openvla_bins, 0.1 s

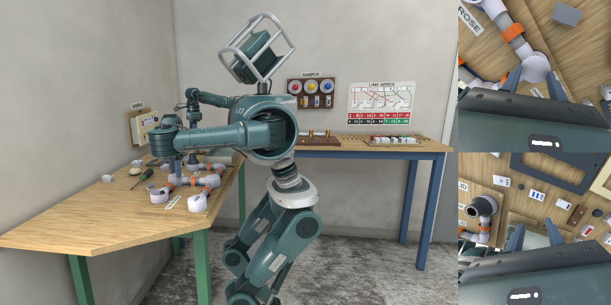R -189 -95 1423, -2 97 24, -37 -23 90, 42. L -220 81 1114, 4 96 26, -55 -20 81, 51. Base. Camera 1277, -4 -96 -26

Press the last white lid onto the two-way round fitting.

128 128 128 128 128 128 98 128 128 128 128 128 128 98 128 128 128
